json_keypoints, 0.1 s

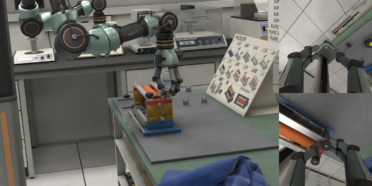R 415 -334 970, 0 0 -100, 43 -90 0, 16, tips 0 -17 145, 12 18 147, -12 16 146. L 380 333 1017, 0 0 -100, 59 -81 0, 32, tips 0 25 146, 12 -24 147, -12 -24 147. Base. Camera -188 -1747 1332, 33 92 -23, 94 -35 -5
{"right": {"points": [415.4, -334.2, 1090.3, 407.2, -317.7, 970.3, 423.1, -350.5, 970.3], "thumb": [0.0, -16.7, 145.2], "index": [11.5, 17.8, 146.8], "middle": [-11.5, 15.9, 146.3]}, "left": {"points": [380.5, 332.7, 1137.5, 395.8, 311.6, 1017.4, 365.1, 354.0, 1017.5], "thumb": [0.0, 25.2, 145.9], "index": [11.5, -24.5, 146.8], "middle": [-11.5, -24.1, 146.6]}, "base": [0.0, 0.0, 0.000]}

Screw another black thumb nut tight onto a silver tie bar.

{"right": {"points": [417.3, -333.3, 1091.4, 417.4, -322.1, 971.4, 416.5, -344.0, 971.4], "thumb": [0.0, 7.3, 133.5], "index": [11.5, -2.4, 138.6], "middle": [-11.5, -2.0, 138.8]}, "left": {"points": [380.5, 333.2, 1137.3, 395.8, 311.9, 1017.3, 365.1, 354.3, 1017.3], "index": [11.5, -25.1, 146.8], "middle": [-11.5, -24.2, 146.6]}, "base": [0.0, 0.1, 0.000]}
